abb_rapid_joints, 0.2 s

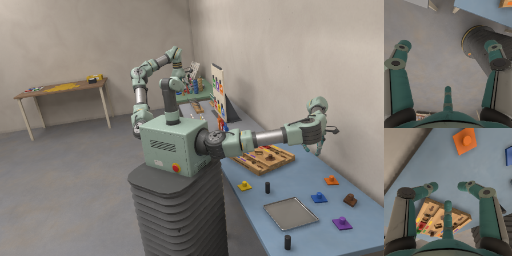R joints 110 68 -107 81 -120 112 2, 482 -514 957, 0 0 -100, -89 45 0, 45, tips 0 -30 146, 26 15 147, -26 15 147. L joints 140 36 -122 69 -103 133 -113, 502 316 1216, 0 0 -100, 0 -100 0, 142, tips 0 82 147, 71 -41 147, -71 -41 147. Torso joints 309. Base. Camera -870 -787 1648, 74 56 -37, 57 -82 -11
T_ROB_R: MoveAbsJ [109.5,67.6,-107.0,80.8,-119.7,112.4,2.4], vmax, fine, tool0;
T_ROB_R: g_MoveTo 44.7;
T_ROB_R: Set_thumb [0.0,-30.4,146.4];
T_ROB_R: Set_index [26.4,15.0,146.6];
T_ROB_R: Set_middle [-26.3,15.1,146.6];
T_ROB_L: MoveAbsJ [140.5,36.1,-122.2,68.8,-103.4,133.4,-113.2], vmax, fine, tool0;
T_ROB_L: g_MoveTo 142.1;
T_ROB_L: Set_thumb [0.0,82.0,146.6];
T_ROB_L: Set_index [71.1,-41.1,146.5];
T_ROB_L: Set_middle [-71.1,-41.0,146.5];
Set_torso [309.4];
Set_base [0.0,0.0,0.0];

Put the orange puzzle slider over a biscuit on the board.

T_ROB_R: MoveAbsJ [109.9,72.6,-107.8,77.1,-121.3,112.6,0.6], vmax, fine, tool0;
T_ROB_R: g_MoveTo 45.0;
T_ROB_R: Set_thumb [0.0,-30.5,146.4];
T_ROB_R: Set_index [26.5,14.9,146.5];
T_ROB_R: Set_middle [-26.7,14.9,146.6];
Set_base [0.1,0.2,0.0];
